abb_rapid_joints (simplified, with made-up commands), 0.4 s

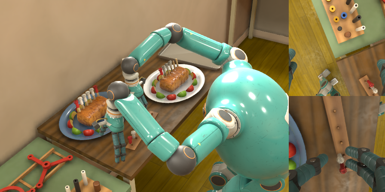R joints 149 25 -96 72 -53 85 88, 463 116 981, -5 0 -100, -96 27 5, 27, tips 0 -23 145, 12 22 146, -12 22 147. L joints 146 107 -85 102 -78 110 -15, 438 450 1090, 18 11 -98, 75 -66 7, 126, tips 0 75 145, 12 -74 147, -12 -74 147. Torso joints 365. Base. Camera -31 1316 2048, 28 -74 -61, -95 -31 -6
T_ROB_R: MoveAbsJ [148.8,24.5,-95.7,71.7,-52.6,84.6,88.5], v10, fine, tool0;
T_ROB_R: g_MoveTo 27.3;
T_ROB_R: Set_thumb [0.0,-22.8,145.5];
T_ROB_R: Set_index [11.5,21.6,146.4];
T_ROB_R: Set_middle [-11.5,21.7,146.8];
T_ROB_L: MoveAbsJ [146.5,107.4,-84.8,102.3,-77.7,110.5,-14.8], v10, fine, tool0;
T_ROB_L: g_MoveTo 126.1;
T_ROB_L: Set_thumb [0.0,75.1,145.4];
T_ROB_L: Set_index [11.5,-74.0,146.6];
T_ROB_L: Set_middle [-11.5,-74.0,146.6];
Set_torso [364.8];
Set_base [0.0,0.0,0.0];

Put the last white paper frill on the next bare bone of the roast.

T_ROB_R: MoveAbsJ [146.0,13.4,-97.1,62.1,-56.0,81.5,87.8], v200, fine, tool0;
T_ROB_R: g_MoveTo 27.5;
T_ROB_R: Set_thumb [0.0,-22.9,145.4];
T_ROB_R: Set_index [11.5,21.7,146.3];
T_ROB_R: Set_middle [-11.5,21.8,146.7];
T_ROB_L: MoveAbsJ [146.5,107.4,-84.8,102.3,-77.6,110.5,-14.7], v10, fine, tool0;
